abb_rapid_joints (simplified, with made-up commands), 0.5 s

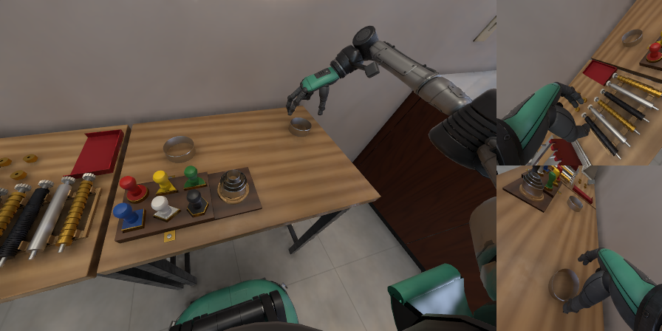R joints 96 53 -76 54 118 -86 -76, 605 -365 83, 0 0 -100, 25 97 0, 92, tips 15 -7 124, 24 101 126, 6 100 125, -10 40 66, -21 39 59. L joints 98 106 -65 107 109 -74 -17, 417 474 203, 0 0 -100, -94 35 0, 42, tips 15 -18 124, 24 -76 125, 7 -75 125, -10 -41 66, -22 -39 59. Torso joints 178. Base. Camera 171 -23 396, 60 -21 -77, -26 -96 6
T_ROB_R: MoveAbsJ [95.5,53.3,-75.9,53.6,117.6,-85.6,-75.9], v10, fine, tool0;
T_ROB_R: g_MoveTo 92.4;
T_ROB_R: Set_thumb [15.0,-6.9,124.3];
T_ROB_R: Set_index [23.7,100.8,125.6];
T_ROB_R: Set_middle [6.5,100.4,125.4];
T_ROB_R: Set_ring [-9.9,40.0,66.1];
T_ROB_R: Set_little [-21.2,39.0,59.4];
T_ROB_L: MoveAbsJ [97.5,106.4,-65.1,107.4,108.7,-73.8,-17.4], v10, fine, tool0;
T_ROB_L: g_MoveTo 42.4;
T_ROB_L: Set_thumb [14.7,-18.2,123.9];
T_ROB_L: Set_index [23.9,-75.7,125.5];
T_ROB_L: Set_middle [6.7,-75.4,125.1];
T_ROB_L: Set_ring [-10.2,-40.7,65.7];
T_ROB_L: Set_little [-21.8,-38.7,59.5];
Set_torso [178.4];
Set_base [0.0,0.0,0.0];

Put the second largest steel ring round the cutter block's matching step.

T_ROB_R: MoveAbsJ [89.9,53.6,-75.1,54.2,117.4,-81.1,-78.8], v100, fine, tool0;
T_ROB_R: g_MoveTo 84.9;
T_ROB_R: Set_thumb [14.9,-0.9,124.3];
T_ROB_R: Set_index [23.7,95.8,125.6];
T_ROB_R: Set_middle [6.5,95.4,125.4];
T_ROB_R: Set_ring [-9.9,40.0,65.5];
T_ROB_R: Set_little [-21.4,39.5,59.0];
T_ROB_L: g_MoveTo 42.1;
T_ROB_L: Set_thumb [14.8,-18.9,124.0];
T_ROB_L: Set_index [23.9,-75.4,125.1];
T_ROB_L: Set_middle [6.7,-75.5,125.0];
T_ROB_L: Set_ring [-10.3,-40.7,65.4];
T_ROB_L: Set_little [-21.5,-38.6,59.5];
Set_base [0.0,-0.1,0.0];
